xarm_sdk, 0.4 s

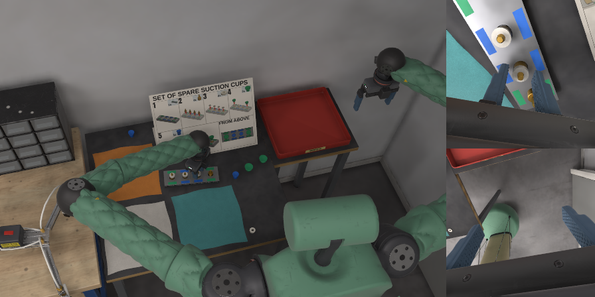R 600 -434 1269, 0 0 -100, 0 -100 0, 110. L 697 170 896, 0 1 -100, 70 -71 -1, 34. Base. Camera -329 409 2602, 54 -18 -82, -26 -96 4
right.set_servo_cartesian([599.7, -433.9, 1269.0, -179.9, 0.1, 0.0])
right.set_gripper_position(850)
left.set_servo_cartesian([696.9, 169.5, 896.2, -179.6, 0.0, 44.7])
left.set_gripper_position(259)
base.move(0.0, 0.0, 0.0)

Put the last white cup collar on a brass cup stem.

right.set_servo_cartesian([599.7, -433.9, 1269.0, -179.9, 0.2, 0.0])
left.set_servo_cartesian([693.9, 167.8, 914.5, -179.7, 0.0, 44.7])
base.move(0.2, 0.1, 0.0)
